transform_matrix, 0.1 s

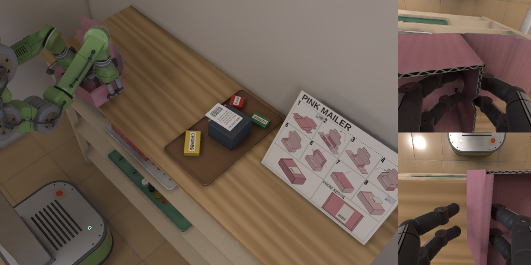R 435 -97 950, -1 0 -100, -3 100 0, 25, tips 18 -14 143, 18 27 146, -18 26 146, -18 -13 143. L 433 135 883, 28 8 -96, -5 100 7, 17, tips 19 16 148, 18 -17 144, -18 -9 146, -18 13 146. Base. Camera -74 -1092 2110, 42 43 -80, 71 -70 0
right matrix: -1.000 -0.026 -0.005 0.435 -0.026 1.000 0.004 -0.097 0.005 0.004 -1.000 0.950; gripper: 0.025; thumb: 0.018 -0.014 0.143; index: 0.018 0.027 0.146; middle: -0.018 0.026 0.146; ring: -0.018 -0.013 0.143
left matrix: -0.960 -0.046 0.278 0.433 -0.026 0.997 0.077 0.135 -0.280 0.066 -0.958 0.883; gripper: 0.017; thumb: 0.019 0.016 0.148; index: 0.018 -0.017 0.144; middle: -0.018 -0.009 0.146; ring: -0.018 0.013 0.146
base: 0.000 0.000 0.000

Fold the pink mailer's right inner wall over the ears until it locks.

right matrix: -1.000 -0.025 0.002 0.437 -0.025 1.000 -0.002 -0.103 -0.002 -0.002 -1.000 0.938; gripper: 0.007; index: 0.018 0.005 0.138; middle: -0.018 0.006 0.138; ring: -0.018 -0.014 0.143
left matrix: -0.960 -0.042 0.276 0.429 -0.018 0.996 0.088 0.139 -0.279 0.080 -0.957 0.871; gripper: 0.022; thumb: 0.019 0.019 0.148; index: 0.018 -0.018 0.147
